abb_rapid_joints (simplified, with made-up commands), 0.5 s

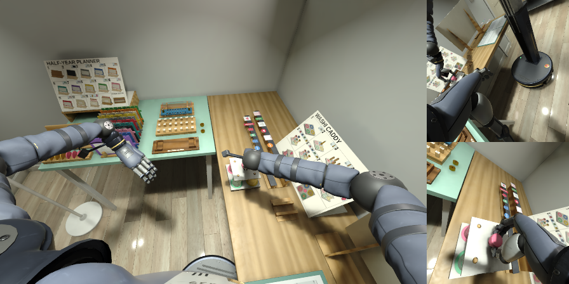R joints 62 18 -101 80 25 -63 91, 575 -44 121, 0 0 -100, 100 -8 0, 25, tips 11 28 124, 25 68 125, 7 68 125, -10 40 61, -21 40 55. L joints 54 68 -81 76 120 -76 -117, 408 408 170, 0 0 -100, 38 92 0, 96, tips 15 34 108, 21 -127 110, 4 -128 111, -12 -128 107, -30 -123 86. Torso joints 912. Base. Head 12 50. Camera 125 17 799, 63 13 -77, 21 -98 0
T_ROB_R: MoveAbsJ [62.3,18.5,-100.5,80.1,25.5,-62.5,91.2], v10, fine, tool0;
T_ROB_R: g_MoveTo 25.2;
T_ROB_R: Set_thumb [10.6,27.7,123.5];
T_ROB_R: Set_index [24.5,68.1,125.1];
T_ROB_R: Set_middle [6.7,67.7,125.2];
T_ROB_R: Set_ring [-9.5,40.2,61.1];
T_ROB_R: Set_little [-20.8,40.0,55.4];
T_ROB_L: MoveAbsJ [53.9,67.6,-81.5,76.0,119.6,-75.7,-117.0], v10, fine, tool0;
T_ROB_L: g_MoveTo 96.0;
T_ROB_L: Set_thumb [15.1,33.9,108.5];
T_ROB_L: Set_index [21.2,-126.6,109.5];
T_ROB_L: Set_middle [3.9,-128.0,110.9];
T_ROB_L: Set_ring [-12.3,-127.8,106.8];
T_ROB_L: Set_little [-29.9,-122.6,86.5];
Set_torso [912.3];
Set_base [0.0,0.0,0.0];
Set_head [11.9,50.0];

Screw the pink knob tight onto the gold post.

T_ROB_R: MoveAbsJ [58.3,8.1,-93.0,68.8,26.8,-84.7,112.2], v100, fine, tool0;
T_ROB_R: g_MoveTo 6.0;
T_ROB_R: Set_thumb [20.9,52.0,115.4];
T_ROB_R: Set_index [22.5,58.2,122.1];
T_ROB_R: Set_middle [5.7,54.7,120.3];
T_ROB_R: Set_ring [-9.5,41.1,57.1];
T_ROB_R: Set_little [-21.1,40.8,52.1];
T_ROB_L: MoveAbsJ [53.9,67.4,-81.5,75.6,119.7,-75.9,-117.2], v10, fine, tool0;
T_ROB_L: Set_thumb [15.1,34.1,109.3];
T_ROB_L: Set_index [21.3,-127.3,109.8];
T_ROB_L: Set_middle [4.0,-128.1,111.1];
T_ROB_L: Set_ring [-12.2,-128.6,107.2];
T_ROB_L: Set_little [-29.4,-122.6,86.5];
Set_base [0.0,-0.1,0.0];
